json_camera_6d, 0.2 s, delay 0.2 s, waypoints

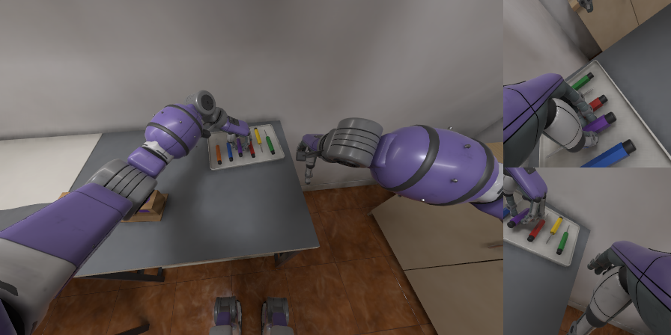R 158 -12 505, 0 58 81, 0 -81 58, 96, tips 15 -12 123, 21 106 124, 4 106 125, -13 107 122. L -45 -80 650, -1 54 84, -98 17 -12, 12, tips 15 -32 124, 24 -59 126, 6 -60 125, -10 -41 60. Base. Head 0 54. Camera 1319, 0 -58 -81
{"right": {"position": [0.158, -0.012, 0.505], "rotation": [-1.000, 0.000, 0.000, 0.000, -0.813, 0.582], "gripper": 0.096, "thumb": [0.015, -0.012, 0.123], "index": [0.021, 0.106, 0.124], "middle": [0.004, 0.106, 0.125], "ring": [-0.013, 0.107, 0.122]}, "left": {"position": [-0.045, -0.080, 0.650], "rotation": [0.207, 0.827, -0.522, -0.978, 0.169, -0.121], "gripper": 0.012, "thumb": [0.015, -0.032, 0.124], "index": [0.024, -0.059, 0.126], "middle": [0.006, -0.060, 0.125], "ring": [-0.010, -0.041, 0.060]}, "base": [0.000, 0.000, 0.000], "head": [0.001, 0.950]}

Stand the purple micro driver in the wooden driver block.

{"right": {"position": [0.158, -0.012, 0.505], "rotation": [-1.000, 0.000, 0.000, 0.000, -0.813, 0.582], "gripper": 0.096, "thumb": [0.015, -0.012, 0.123], "index": [0.021, 0.106, 0.124], "middle": [0.004, 0.106, 0.125], "ring": [-0.013, 0.107, 0.122]}, "left": {"position": [-0.045, -0.097, 0.627], "rotation": [0.207, 0.822, -0.530, -0.978, 0.168, -0.121], "gripper": 0.000, "thumb": [0.016, -0.040, 0.122], "index": [0.023, -0.053, 0.124], "middle": [0.006, -0.057, 0.124], "ring": [-0.010, -0.041, 0.061]}, "base": [-0.001, 0.000, 0.000], "head": [-0.005, 0.946]}
